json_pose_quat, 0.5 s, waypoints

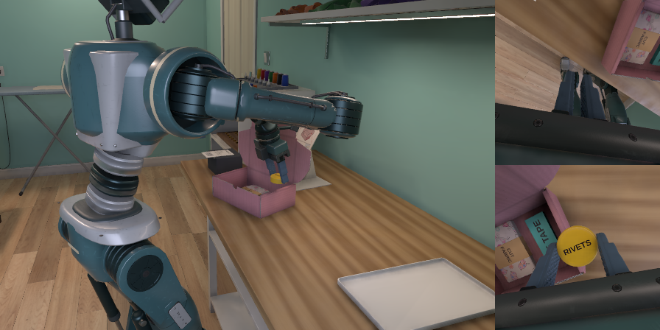R 423 -134 129, 29 -8 -95, -24 -97 1, 50. L 415 231 191, 0 -16 -99, -4 -99 16, 10. Base. Camera -436 -874 530, 67 68 -31, 72 -70 1
{"right": {"position": [0.423, -0.134, 0.129], "rotation": [0.024, 0.981, -0.118, 0.150], "gripper": 0.050}, "left": {"position": [0.415, 0.231, 0.191], "rotation": [0.081, 0.996, -0.022, -0.001], "gripper": 0.010}, "base": [0.000, 0.000, 0.000]}

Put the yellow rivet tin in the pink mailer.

{"right": {"position": [0.446, 0.017, 0.113], "rotation": [0.007, 0.988, -0.017, 0.153], "gripper": 0.047}}
